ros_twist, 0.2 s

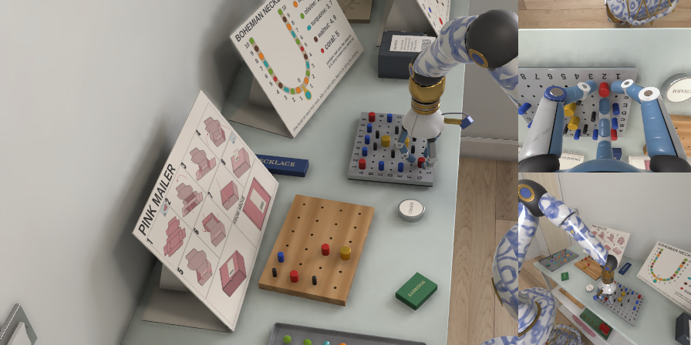R 290 -329 861, 0 -1 -100, 74 67 -1, 25, tips 0 -22 146, 17 10 146, -18 10 146. Camera 641 924 2017, 1 -74 -67, -99 7 -10

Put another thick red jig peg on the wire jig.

twist: {linear: {x: 0.010, y: 0.010, z: 0.090}, angular: {x: 0.00, y: 0.00, z: 0.00}}
gripper: {position: 0.034}
thumb: {thumb_x: 0.000, thumb_y: 0.000, thumb_z: 0.000}
index: {index_x: 0.005, index_y: 0.001, index_z: 0.002}
middle: {middle_x: 0.000, middle_y: 0.000, middle_z: 0.000}
